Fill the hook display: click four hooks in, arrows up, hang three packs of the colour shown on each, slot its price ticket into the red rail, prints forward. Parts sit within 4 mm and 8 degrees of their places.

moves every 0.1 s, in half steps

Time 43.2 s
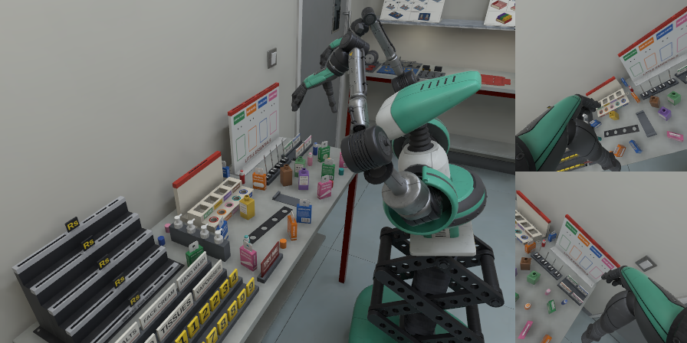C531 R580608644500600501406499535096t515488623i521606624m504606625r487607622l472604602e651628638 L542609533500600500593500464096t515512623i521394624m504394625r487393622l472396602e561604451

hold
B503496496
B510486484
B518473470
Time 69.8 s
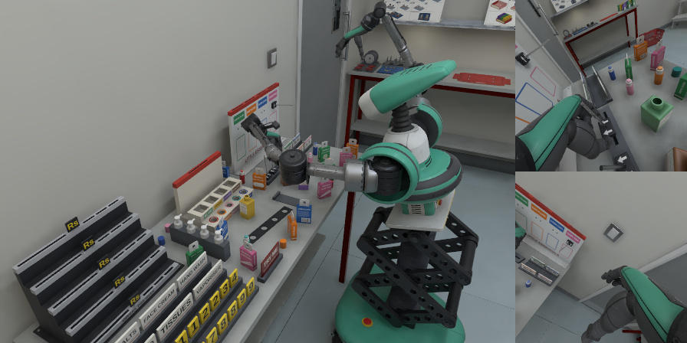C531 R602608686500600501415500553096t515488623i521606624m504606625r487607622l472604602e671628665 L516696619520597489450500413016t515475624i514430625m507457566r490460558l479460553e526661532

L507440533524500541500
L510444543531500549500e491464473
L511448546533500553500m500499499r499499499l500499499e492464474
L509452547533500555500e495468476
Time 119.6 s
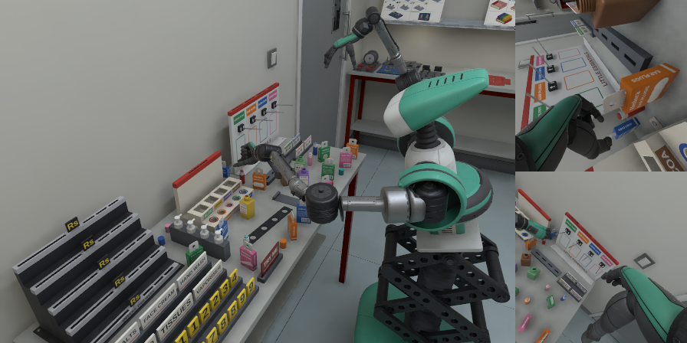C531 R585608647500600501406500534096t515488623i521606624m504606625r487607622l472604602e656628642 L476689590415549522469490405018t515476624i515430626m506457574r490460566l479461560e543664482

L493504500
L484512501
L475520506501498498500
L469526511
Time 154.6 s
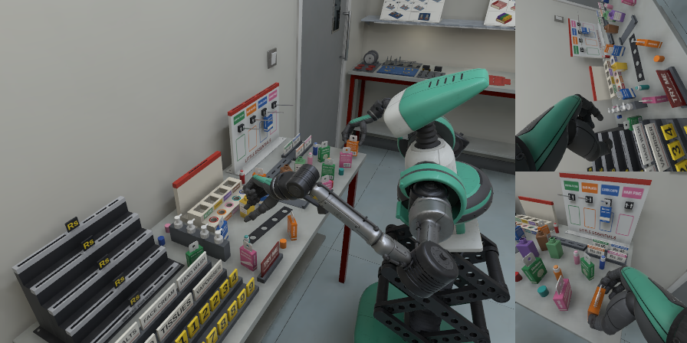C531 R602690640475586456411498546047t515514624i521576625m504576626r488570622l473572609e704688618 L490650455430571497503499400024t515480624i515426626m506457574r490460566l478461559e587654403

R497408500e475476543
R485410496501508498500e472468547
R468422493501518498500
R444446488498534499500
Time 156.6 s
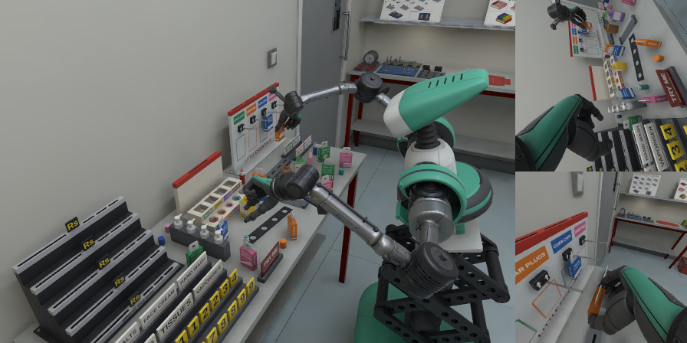C531 R518663626457586527551499586047t515514624i521576625m504576625r488570622l473572609e605624620 L489650455430571497503499400024t515480624i515426626m506457574r490460566l478461559e587654403

R473502512
hold
hold
R500498500
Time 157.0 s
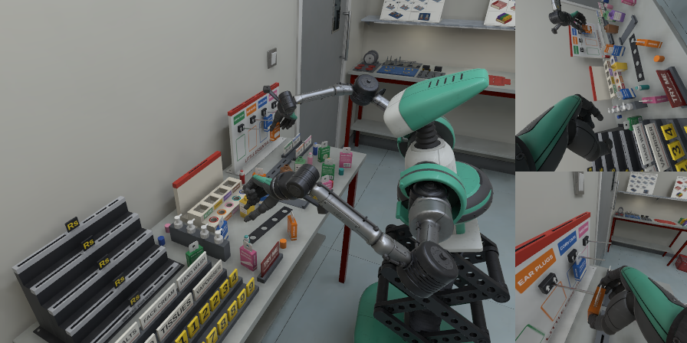C531 R515663627457586527553499585047t515514624i521576625m504576625r488570622l473572609e603625617 L490650455430571497503499400024t515480624i515426626m506457574r490460566l478461559e587654403

hold
hold
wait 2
R500498500500498500500
R496496502500496497500
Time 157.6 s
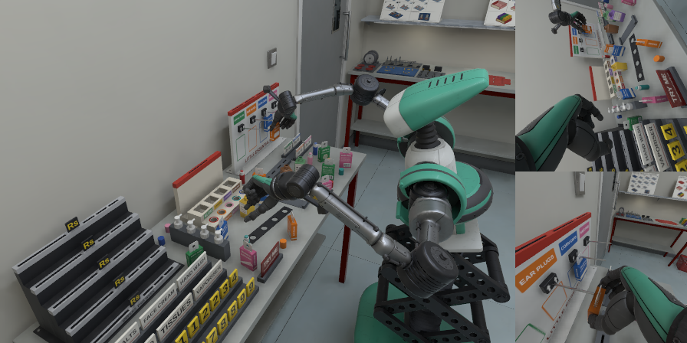C531 R515663627456586527552499585047t515514624i521576625m504576625r488570622l473572609e603625618 L489650455430571497503499400024t515480624i515426626m506457574r490460566l478461559e587654403

R488496509500494497500
R479498514500492500500
R468502519
R457506523500498500500
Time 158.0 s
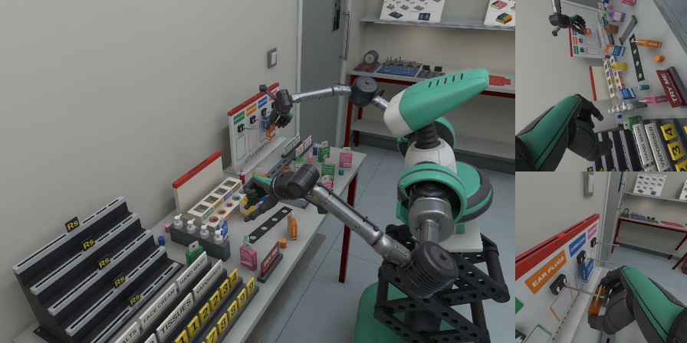C531 R509663631456586525548499588047t515514624i521576625m504576625r488570622l473572609e601626616 L490650455430571497503499400024t515480624i515426626m506457574r490460566l478461559e587654403

R448508528
R447508530
R451506528
R459504524
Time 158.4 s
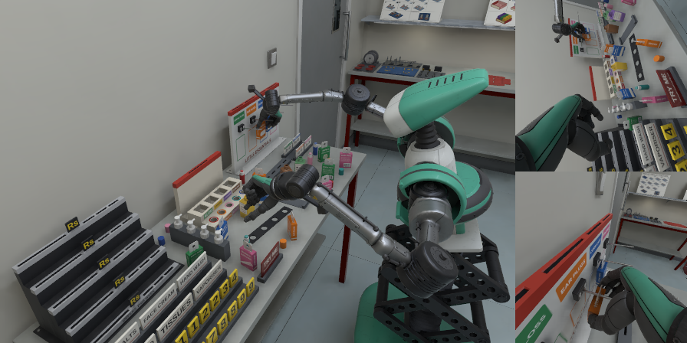C531 R500665636457587525548499588047t515514624i521576625m504576625r488570622l473572609e593632608 L489650455430571497503499400024t515480624i515426626m506457574r490460566l478461559e587654403

R474502515
R487500508
R495498504
R499500502
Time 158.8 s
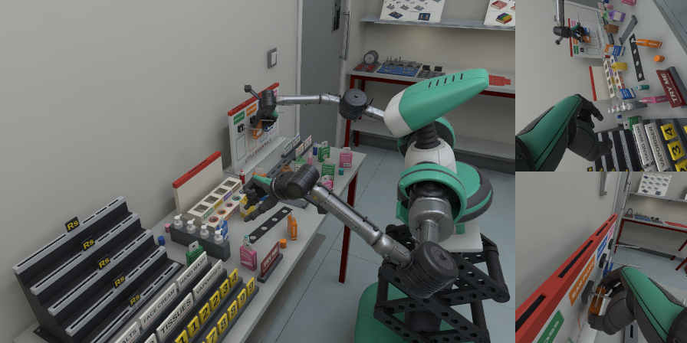C531 R496665638456586525548499588047t514514624i521576625m504576626r488570622l473572609e589635604 L490650455430571497503499400024t515480624i515426626m506457574r490460566l478461559e587654403

R500502500
R500504500
hold
hold
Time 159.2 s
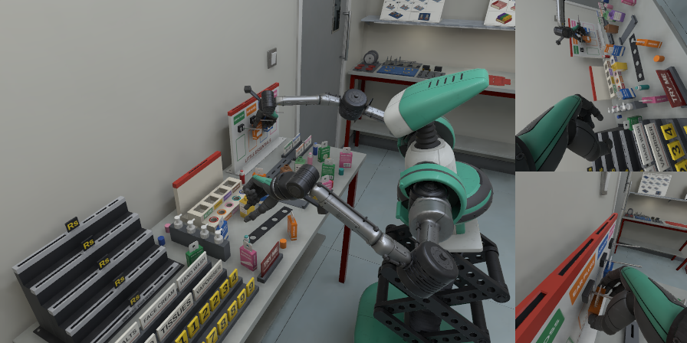C531 R496666638456586525548499588047t515514624i521576625m504576626r488570622l473572609e589635604 L489650455430571497503499400024t515480624i515426626m506457574r490460566l478461559e587654403

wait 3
Rt500506500i500497500m500497500
R500502500t500501500i500499500m500499500
Rt500499500i500501500m500501500r500501500l500501500
Rt500499500i500502500m500502500r500502500l500502500
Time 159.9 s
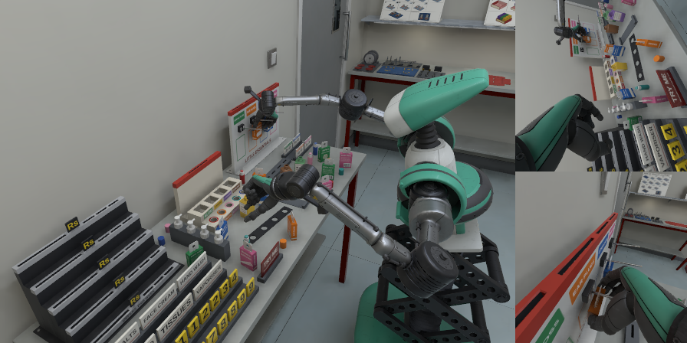C531 R496666638456586525548499588050t514512625i521577626m504577626r488570622l473572609e589635604 L489650455430571497503499400024t515480624i515426626m506457574r490460566l478461559e587654403

R501500498t500498500i500502500m500503500r500503500l500503500
Rt500497500i500503500m500503500r500504500l500504500
R506490499t500493500i500508500m500509500r500513500l500513500
R511478496t500489500i500513500m500513500r500518500l500519498
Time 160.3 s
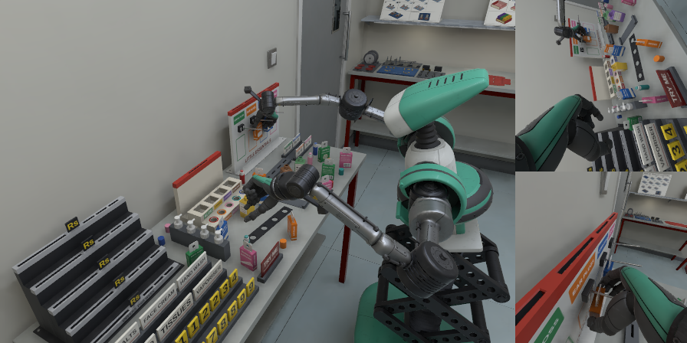C531 R496666638456586525548499588058t514509625i521581626m503582626r488576622l472579610e589635604 L489650455430571497503499400024t515480624i515426626m506457574r490460566l478461559e587654403

R518460489t501488500i500515500m500515500r500519500l500518496
R528446483r500513499
R545440481500492500500
R561446483498484499500t500499500
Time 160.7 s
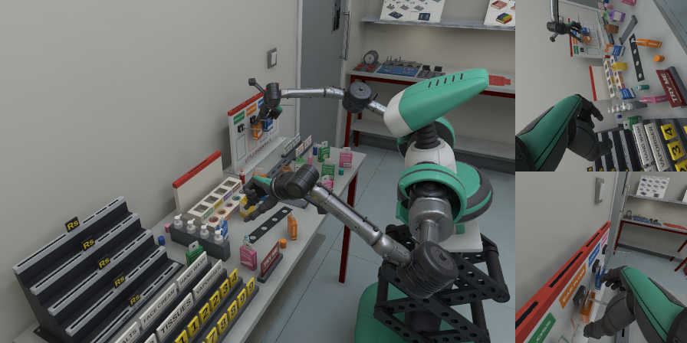C531 R502656635456586525547499588084t515497625i521596626m503596626r488596621l473594607e595628609 L489650455430571497503499400024t515480624i515426626m506457574r490460566l478461559e587654403

R576464490498470499500r500501500
R588486494498456496500
R598506497498446496500
R601516499495440496500
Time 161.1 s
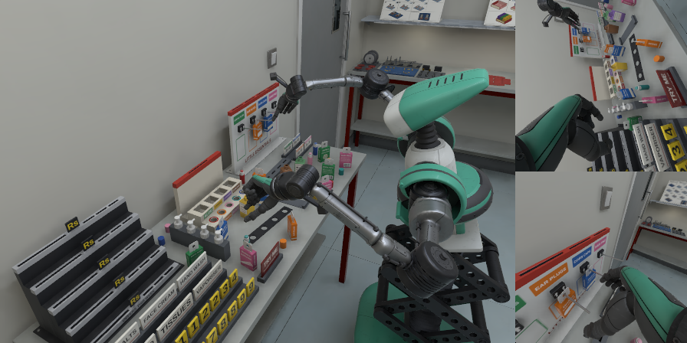C531 R519652633452587512520498598085t515497625i521596626m503597626r488597621l473594607e617622628 L489650455430571497503499400024t515480624i515426626m506457574r490460566l478461559e587654403

R603522500495436496500
R601522499498436496500
R601520496498436496500
R599520495498436496500
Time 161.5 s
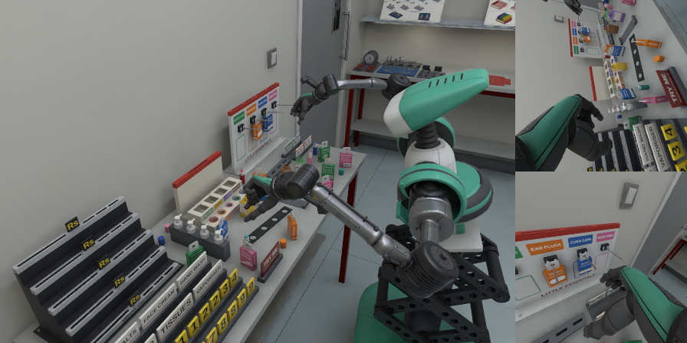C531 R540656632453588490476498597085t515497625i521596626m503597626r488597621l473594607e646634644 L490650455430571497503499400024t515480624i515426626m506457574r490460566l478461559e587654403

R598520497498436496500
R598520499498436496500
R598518499500436497500
R597518498500436497500
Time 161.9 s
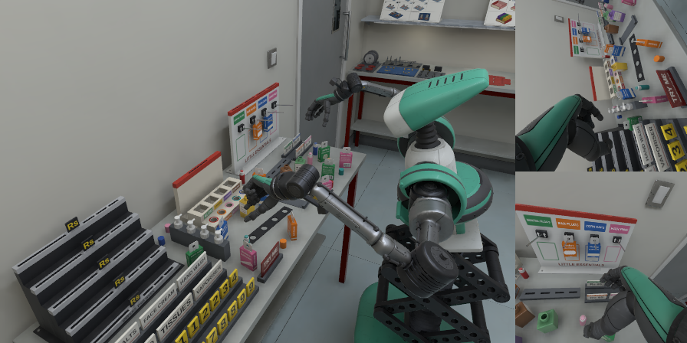C531 R561661631464589472436499577085t515497625i521596626m503597626r488597621l473594607e670653646 L490650455430571497503499400024t515480624i515426626m506457574r490460566l478461559e587654403

R595518497500436497500
R595520497500438497500
R594522496500438497500
R588524494500442497500
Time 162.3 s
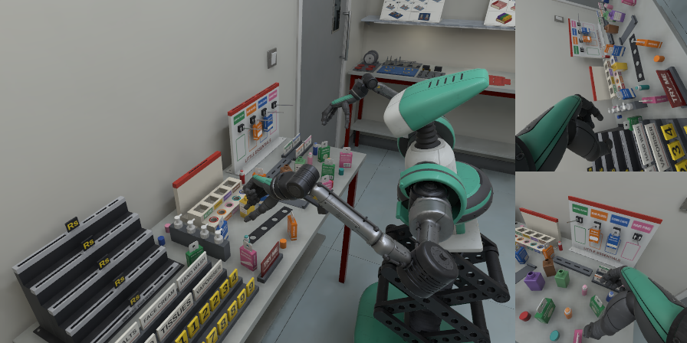C531 R581665631481590461409499542085t515497625i521596626m503597626r488597621l473594607e685668640 L490650455430571497503499400024t515480624i515426626m506457574r490460566l478461559e587654403

R570534488500452497500
R549548482500466497500
R525556477500480497500
R509554474
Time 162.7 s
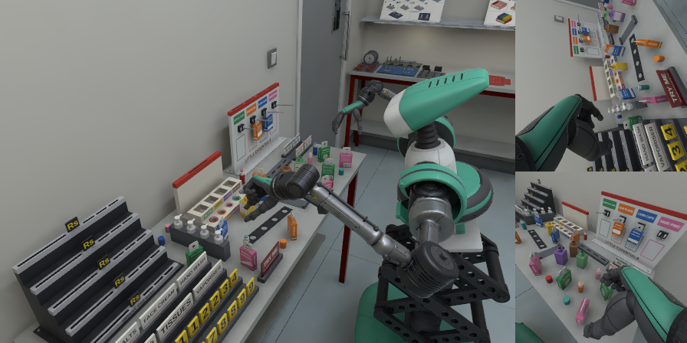C531 R592673628492591458402499518085t515497625i521596626m503597626r488597621l473594607e692675634 L490650455430571497503499400024t515480624i515426626m506457574r490460566l478461559e587654403

R502542481
R500528487500500500500
hold
R500504497
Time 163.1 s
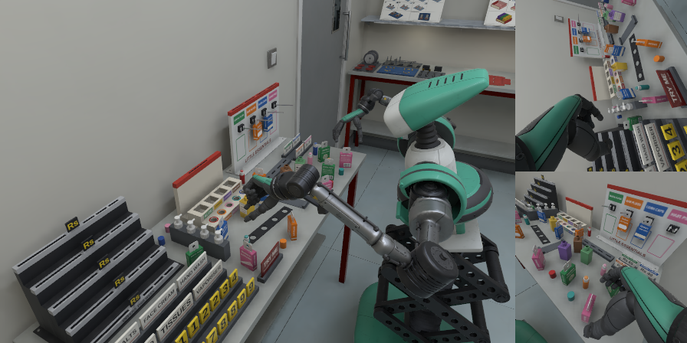C531 R592681624493591458401500516085t515497625i521596626m503597626r488597621l473594607e695676632 L490650455430571497503499400024t515480624i515426626m506457574r490460566l478461559e587654403

R500500500
hold
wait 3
R496520495500498500500t500505500i500495500m501495500r500494500l499494502
R494542488502496501500t500510500i500490500m501490500r500488500l499488502e507510490
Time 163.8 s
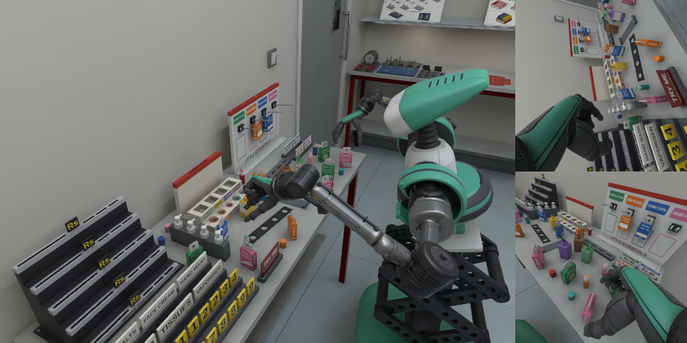C531 R592684623493591458401500515079t515500625i521593626m504594626r488593621l473589609e695676632 L490650455430571497503499400024t515480624i515426626m506457574r490460566l478461559e587654403

R492558481503496502500t500511500i500489500m500489500r500488500l499487501e512518484
R491560478t500510500i500489500m500489500r500488500l500492499
R495546481502498501500t500510500i500489500m500488500r500488500l500499499
R498530489t500510500i500490500m500489500r500495500l500497500
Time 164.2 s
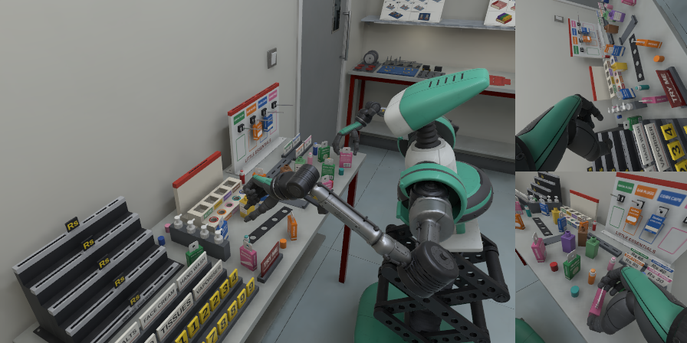C531 R590695620493591460401499513051t515513625i521579626m504579626r488577621l472579609e697679629 L490650455430571497503499400024t515480624i515426626m506457574r490460566l478461559e587653403

R499516494t500508500i500495500m500494500r500495500
R500510497t500500499i500499499m500499499r500495500l500495500
R500506500t500505499i500497499m500499499
Rt500509499i500495499m500497499
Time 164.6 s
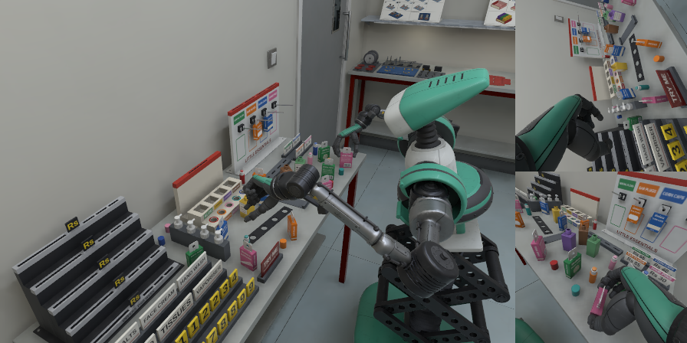C531 R590696619493591460401499513049t515513624i521577625m504578625r488572621l472574609e698679628 L490650455430571497503499400024t515480624i515426626m506457574r490460566l478461559e587653403

Rt500511499
Rt500512499i500493500m500495499r500499500l500499500
Rr500498500l500498500
R500494500m500495499
R500486500
R500464500
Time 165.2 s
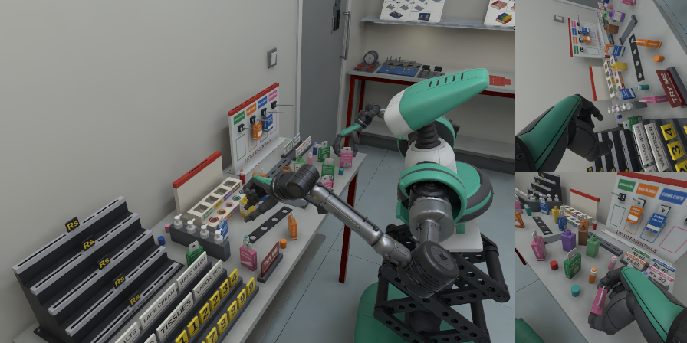C531 R590696619493591460401499514047t515514624i521576626m504577625r488570621l472572609e698678629 L490650455430571497503499400024t515480624i515426626m506457574r490460566l478461559e587653403

R500442500e482496517
R499418502e473490525
R498406503500502500500e469478531
R493408510500510500500e466470532
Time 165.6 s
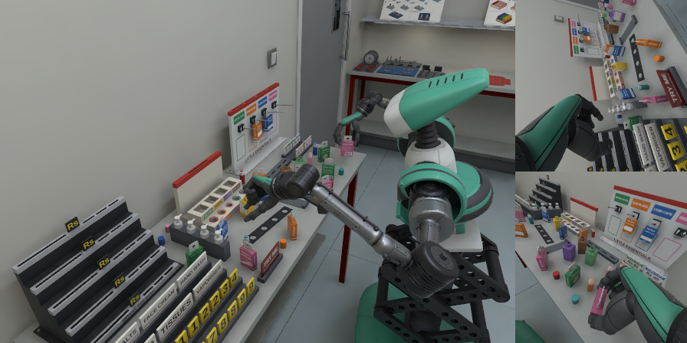C531 R590682620493591460401498514047t515514624i521576626m504577625r488570621l472572609e693676633 L490650455430571497503499400024t515480624i515426626m506457574r490460566l478461559e587653403

R484426518498522499500
R474446531500538500500
R466470542501552498500
R461486548501560498500
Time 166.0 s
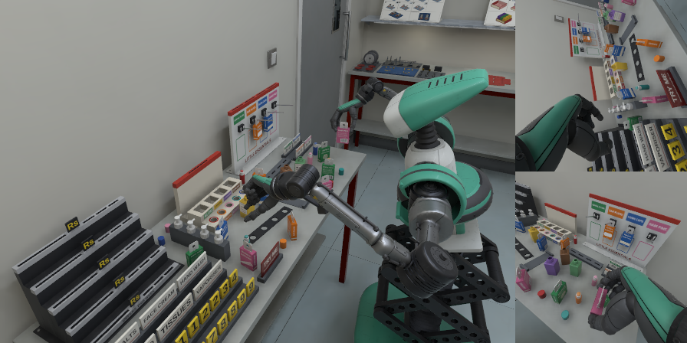C531 R585668626483591463408499538047t515514624i521576626m504577625r488570621l472572609e688670638 L490650455430571497503499400024t515480624i515426626m506457574r490460566l478461559e587654403

R457492550500564500500
R454494551500566500500
R454494551500566500500
R453494552503566500500t502512499i499493499
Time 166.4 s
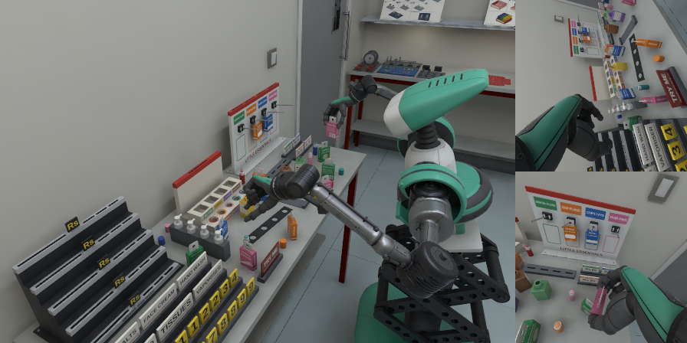C531 R575666636468591472434500575047t515514624i521576626m504577625r488570621l472572609e682662641 L490650455430571497503499400024t515480624i515426626m506457574r490460566l478461559e587654403

R454494553503566500500
R454494551503566500500
R454494551501566498500
R454494551501566498500e416448514
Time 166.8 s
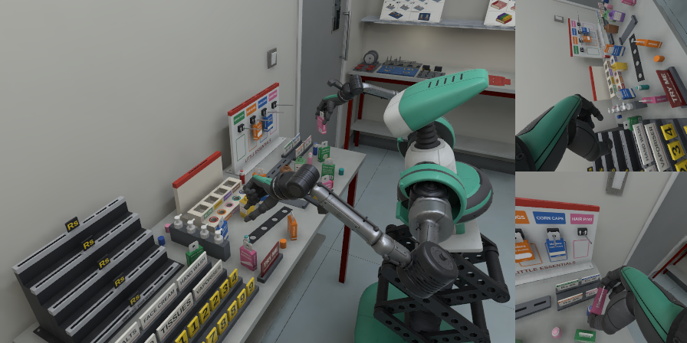C531 R566665646460591487469500595047t516514625i521576626m504577625r488570621l472572609e669653646 L490650455430571497503499400024t515480624i515426626m506457574r490460566l478461559e587654403

R451496551503566500500e412442506
R451492551503566500500
R454494551503566500500
R451494548502562501500
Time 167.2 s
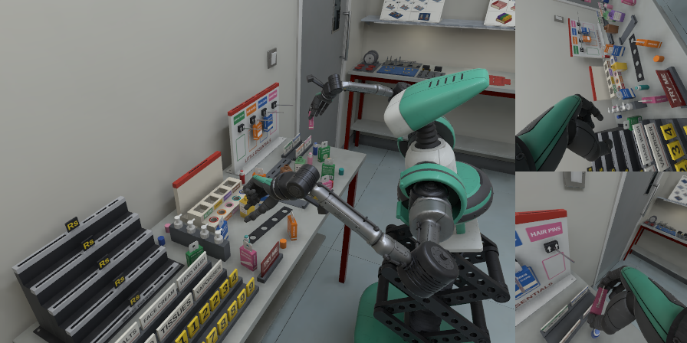C531 R555663658459591509521500598047t516514625i521576626m504577625r488570621l472572609e650642646 L490650455430571497503499400024t515480624i515426626m506457574r490460566l478461559e587654403

R448496548502556501500t499512499
R449498544500542500500
R455502536501528498500
R468502526503514500500
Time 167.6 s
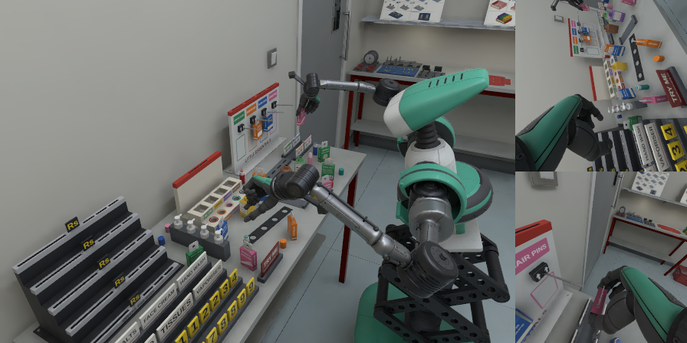C531 R544663667464591521550501586047t515514625i521576626m504577625r488570621l472572609e632637642 L489650455430571497503499400024t515480624i515426626m506457574r490460566l478461559e587654403

R479502517502504501500
R491500508
hold
hold
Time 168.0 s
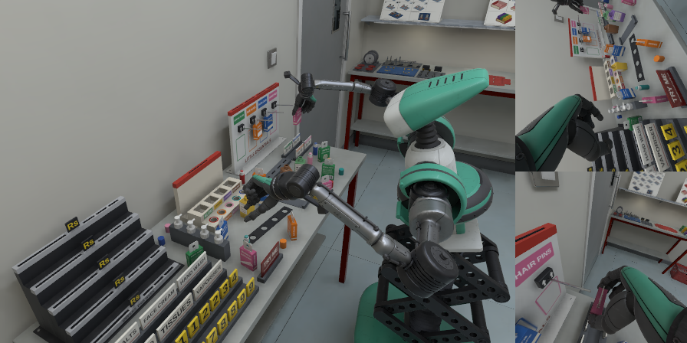C531 R541663670464591522552500585047t515514625i521576626m504577625r488570621l472572609e629637641 L490650455430571497503499400024t515480624i515426626m506457574r490460566l478461559e587654403

hold
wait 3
R499500502
R496500505500500503500
R491498508502498504500
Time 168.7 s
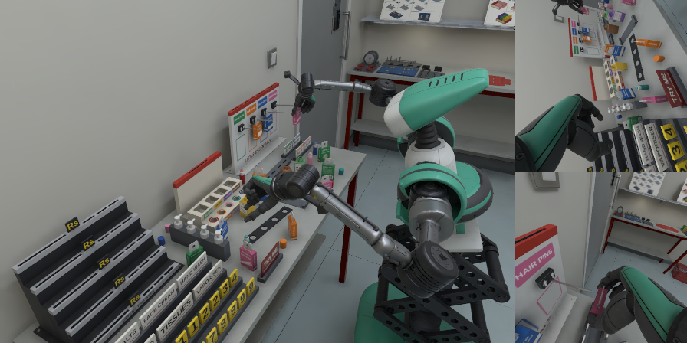C531 R541663670462590522552501585047t515514625i521576626m504577625r488570621l472572609e629637641 L489650455430571497503499400024t515480624i515426626m506457574r490460566l478461559e587654403

R487498510504498505500
R483500512504498505500
R478500516
R469502521500500503500
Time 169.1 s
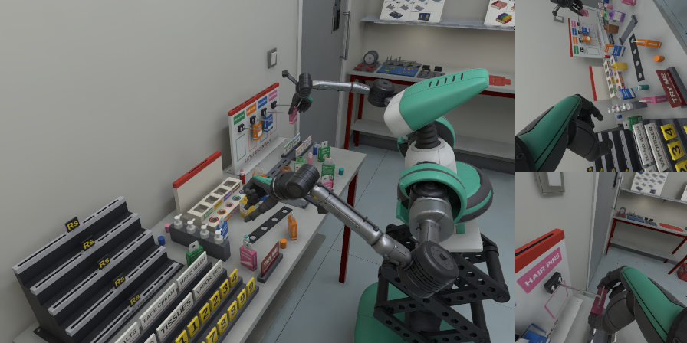C531 R537663673460589523551501586047t515514625i521576626m504577625r488570621l472572609e627637640 L490650455430571497503499400024t515480624i515426626m506457574r490460566l478461559e587654403

R459506524
R450508530
R443506532
R447506530
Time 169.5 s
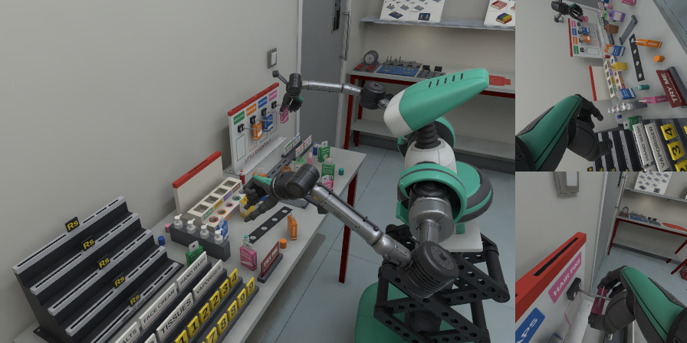C531 R526665679460589523551501586047t515514625i521576626m504577625r488570621l472572609e617637636 L490650455430571497503499400024t515480624i515426626m506457574r490460566l478461559e587654403

R455506526
R469502517
R484500508
R495500504
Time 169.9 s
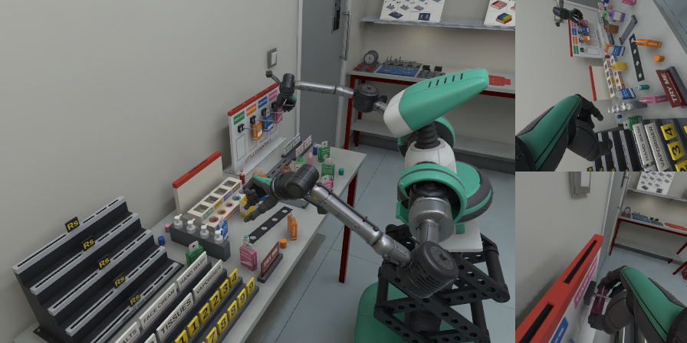C531 R520665682460589523551501586047t515514625i521576626m504577625r488570621l472572609e609638630 L489650455430571497503499400024t515480624i515426626m506457574r490460566l478461559e587654403

hold
R500502500t501512499m500496500
R500504500
hold
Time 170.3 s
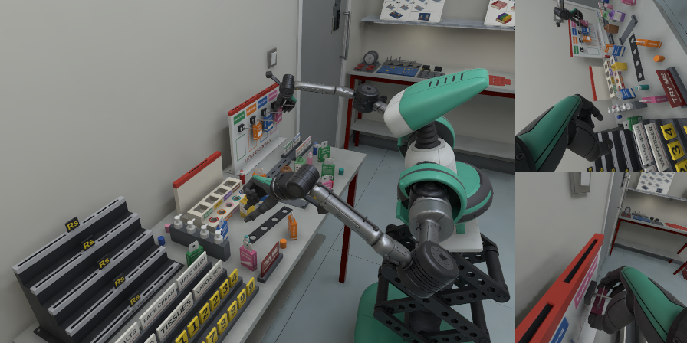C531 R520666683459588523551501586047t515514625i521576626m504577626r488570621l472572609e609639630 L489650455430571497503499400024t515480624i515426626m506457574r490460566l478461559e587654403

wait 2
Rt501506499i500496499m500498499
R500502500t500500499i500499500m500499500
Rt500499500i500501500m500501500r500501500l500501500
Rt500499500i500502500m500502500r500502500l500502500
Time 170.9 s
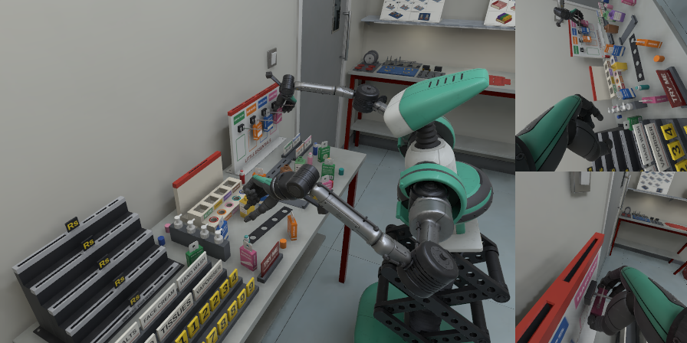C531 R520666683459588523551501586050t515512624i521577626m504577626r488570621l472572609e609639630 L490650455430571497503499400024t515480624i515426626m506457574r490460566l478461559e587654403

R501502498t500499500i500503500m500503500r500503500l500503500
R501500498t500498500i500503500m500503500r500504500l500504500
R504492498t500493500i500508500m500508500r500513500l500513500
R508480496t500494500i500508500m500508500r500515500l501512500
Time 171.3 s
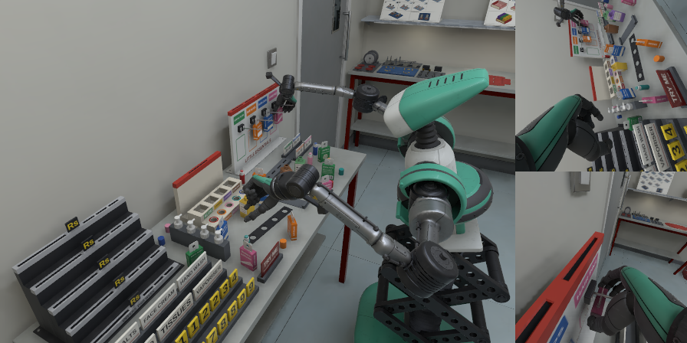C531 R520666682459588523551501586057t515510624i521582626m504582626r488576622l472579610e609639631 L489650455430571497503499400024t515480624i515426626m506457574r490460566l478461559e587654403

R517462491m500506499l501508500
R525446487t500499500
R531436483l500502500e528468506
R531436483l500503500
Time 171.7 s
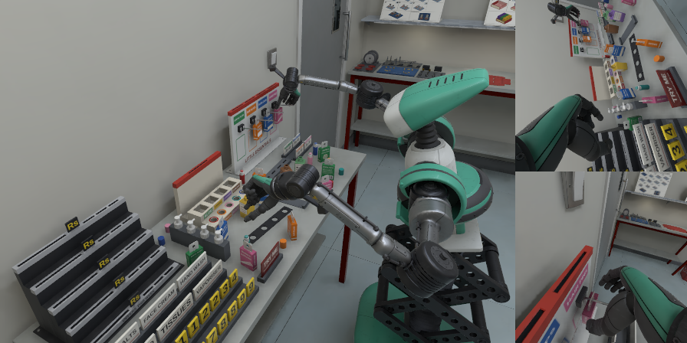C531 R525657680459588523551501586067t515506624i521587626m504588625r488588621l473588609e613634632 L489650455430571497503499400024t515480624i515426626m506457574r490460566l478461559e587653403

R522450487
R513470492
R505486496
hold
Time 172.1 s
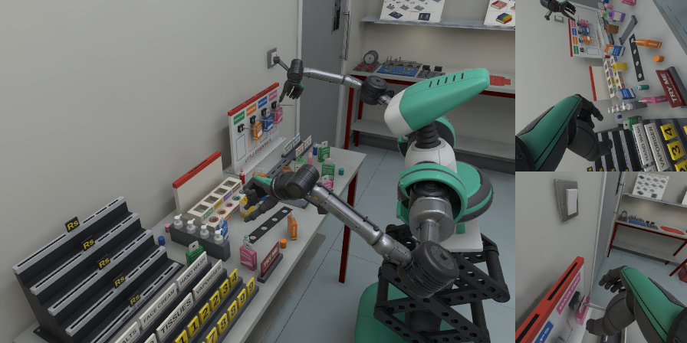C531 R528649678459588523551501586067t515506624i521587626m504588625r488588621l473588609e616631632 L490650455430571497503499400024t515480624i515426626m506457574r490460566l478461559e587653403

hold
hold
R503496500 L503494500
R503484500e504490498 L503484500e503486500
R503468500500500503500e504476495 L503470500e504470498
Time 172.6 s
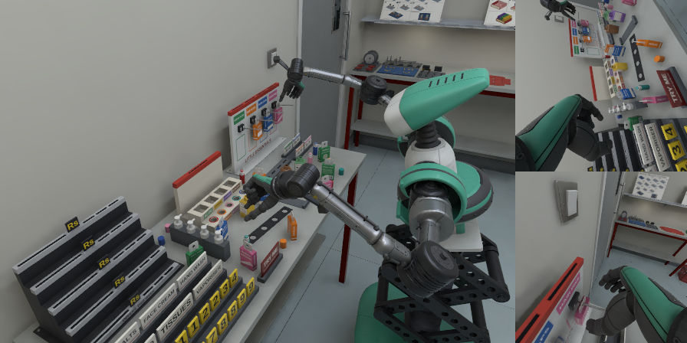C531 R528648678460588523551501586067t515506624i521587626m504588625r488588621l473588609e616630632 L490649455430571497503499400024t515480624i515426626m506457574r490460566l478461559e587653403

R504454498e504460488 L504456498e507454498
R506450499e502452484 L504452498e507448498
R503440500e499446479 L503444500e503446500
R498440499e495446476 L500442500e499450502
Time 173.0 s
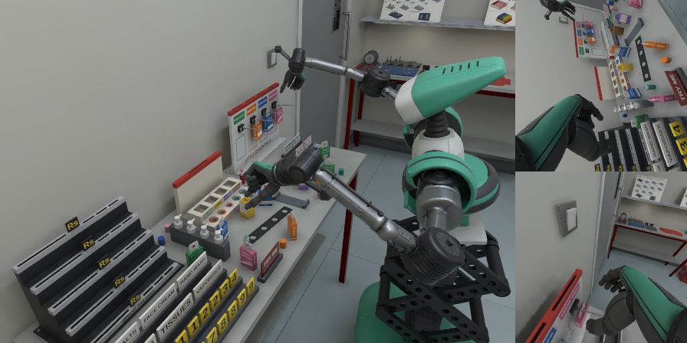C531 R529637678458588523551502586067t515506624i521587626m504588625r488588621l473588609e616620629 L490638454430571497503499400024t515480624i515426626m506457574r490460566l478461559e588642403

R498452499e497452480 L500452500500500500500e502456501
R500460500e498458483 L498458499e502462501
R500466500e498462486 L500464500e502464501
R500464500e498462486 L502464501e502466501
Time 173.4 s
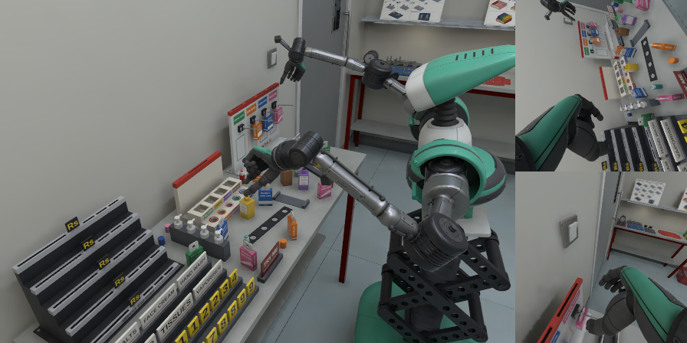C531 R529627678458588523551501586067t515506624i521587626m504588625r488588621l473588609e616611625 L490629454430571497503499400024t515480624i515426626m506457574r490460566l478461559e588634403

R500464500e498462486 L500466500e502466501
R500456500e496458482 L500458500e498462503
R500456500e494454478 L500456500e500458503
R497458500e494454478 L500456500e500458503
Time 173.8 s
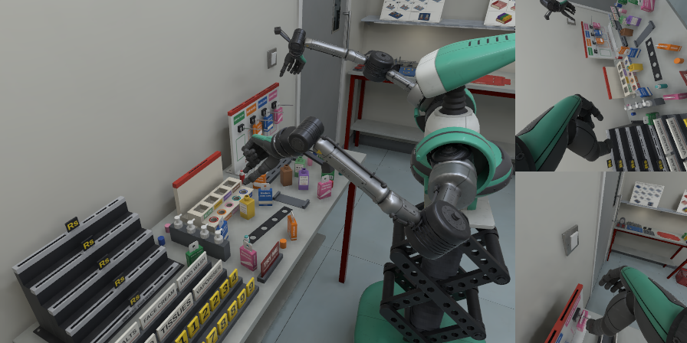C531 R529620678458588523551502586067t515506624i521587626m504588625r488588621l473588609e615602621 L490621454430571497503499400024t515480624i515426626m506457574r490460566l478461559e588626404

R499460502e493456477 L499458502e499460504
R499456502e491456476 L497458500e498460506
R497456500e488456473 L499456502e496460505
R497458500e487456470 L500456500e496462505
